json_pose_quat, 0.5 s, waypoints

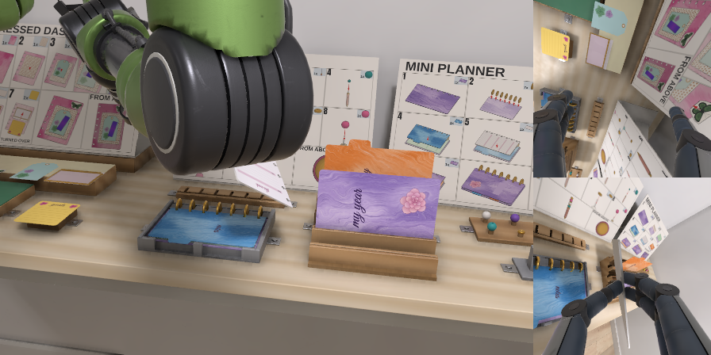R 409 -124 211, 68 -61 -41, -5 -60 80, 0, tips 0 -6 144, 12 7 146, -12 7 146. L 635 217 247, 0 -9 -100, 93 36 -3, 126, tips 0 75 145, 12 -74 147, -12 -74 147. Base. Camera -339 -434 434, 89 28 -35, 31 -95 3
{"right": {"position": [0.409, -0.124, 0.211], "rotation": [0.423, 0.829, 0.142, 0.338], "gripper": 0.000, "thumb": [0.000, -0.006, 0.144], "index": [0.012, 0.007, 0.146], "middle": [-0.012, 0.007, 0.146]}, "left": {"position": [0.635, 0.217, 0.247], "rotation": [0.025, 0.565, 0.824, -0.037], "gripper": 0.126, "thumb": [0.000, 0.075, 0.145], "index": [0.012, -0.074, 0.147], "middle": [-0.012, -0.074, 0.147]}, "base": [0.000, 0.000, 0.000]}

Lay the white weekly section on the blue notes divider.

{"right": {"position": [0.369, -0.069, 0.132], "rotation": [0.444, 0.648, 0.429, 0.446], "thumb": [0.000, 0.018, 0.129], "index": [0.012, -0.017, 0.133], "middle": [-0.012, -0.017, 0.133]}, "left": {"position": [0.636, 0.217, 0.247], "rotation": [0.025, 0.567, 0.823, -0.035]}}
